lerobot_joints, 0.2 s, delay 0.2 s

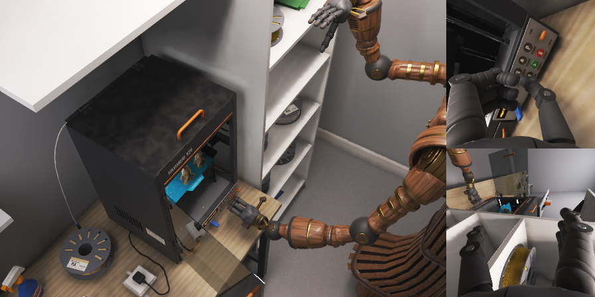R joints 74 -14 87 61 -110 -19, 579 73 751, 11 90 -41, 6 41 91, 126, tips 0 -75 145, 23 74 147, 0 74 147, -23 74 147. L joints 15 23 50 -52 24 88, 702 433 76, 96 -15 -25, -28 -30 -91, 0, tips 0 1 145, 23 -11 108, 0 -11 108, -23 -11 108. Torso joints 826. Camera 140 1212 1611, 39 -51 -77, -82 -57 -3
{"right_j1.pos": 74.4, "right_j2.pos": -14.0, "right_j3.pos": 86.7, "right_j4.pos": 61.4, "right_j5.pos": -110.1, "right_j6.pos": -19.0, "right_grip.pos": 100, "right_thumb_x.pos": 0.0, "right_thumb_y.pos": -75.3, "right_thumb_z.pos": 145.1, "right_index_x.pos": 23.0, "right_index_y.pos": 73.7, "right_index_z.pos": 146.7, "right_middle_x.pos": 0.0, "right_middle_y.pos": 73.7, "right_middle_z.pos": 146.7, "right_ring_x.pos": -23.0, "right_ring_y.pos": 73.7, "right_ring_z.pos": 146.7, "left_j1.pos": 15.0, "left_j2.pos": 22.7, "left_j3.pos": 50.3, "left_j4.pos": -52.4, "left_j5.pos": 24.4, "left_j6.pos": 88.1, "left_grip.pos": 0, "left_thumb_x.pos": 0.0, "left_thumb_y.pos": 0.6, "left_thumb_z.pos": 144.5, "left_index_x.pos": 23.0, "left_index_y.pos": -11.3, "left_index_z.pos": 108.5, "left_middle_x.pos": 0.0, "left_middle_y.pos": -11.4, "left_middle_z.pos": 108.1, "left_ring_x.pos": -23.0, "left_ring_y.pos": -10.6, "left_ring_z.pos": 108.3, "t1.pos": 825.6}

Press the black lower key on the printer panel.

{"right_j1.pos": 74.4, "right_j2.pos": -13.9, "right_j3.pos": 86.6, "right_j4.pos": 61.4, "right_j5.pos": -110.0, "right_j6.pos": -19.0, "right_grip.pos": 100, "right_thumb_x.pos": 0.0, "right_thumb_y.pos": -75.3, "right_thumb_z.pos": 145.1, "right_index_x.pos": 23.0, "right_index_y.pos": 73.6, "right_index_z.pos": 146.8, "right_middle_x.pos": 0.0, "right_middle_y.pos": 73.6, "right_middle_z.pos": 146.8, "right_ring_x.pos": -23.0, "right_ring_y.pos": 73.6, "right_ring_z.pos": 146.8, "left_j1.pos": 16.3, "left_j2.pos": 22.3, "left_j3.pos": 48.7, "left_j4.pos": -53.5, "left_j5.pos": 24.2, "left_j6.pos": 88.8, "left_grip.pos": 0, "left_thumb_x.pos": 0.0, "left_thumb_y.pos": 0.7, "left_thumb_z.pos": 144.3, "left_index_x.pos": 23.0, "left_index_y.pos": -11.4, "left_index_z.pos": 108.4, "left_middle_x.pos": 0.0, "left_middle_y.pos": -11.8, "left_middle_z.pos": 108.4, "left_ring_x.pos": -23.0, "left_ring_y.pos": -10.7, "left_ring_z.pos": 108.2, "t1.pos": 825.6}
